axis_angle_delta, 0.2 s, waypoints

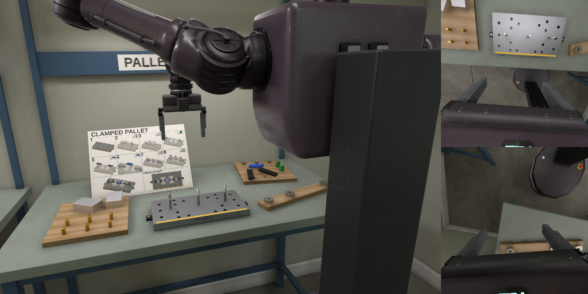R 332 -383 189, 0 0 -100, -28 96 0, 110. L 382 252 326, 0 0 -100, -4 -100 0, 110. Base. Camera -489 394 525, 92 -27 -27, -29 -96 -2

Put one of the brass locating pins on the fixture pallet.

right position: 0.2 -0.1 0.0; rotation: 0.49 0.86 -0.13 0.4
left position: 0.2 -0.1 0.0
base: 7.1 1.7 6.8
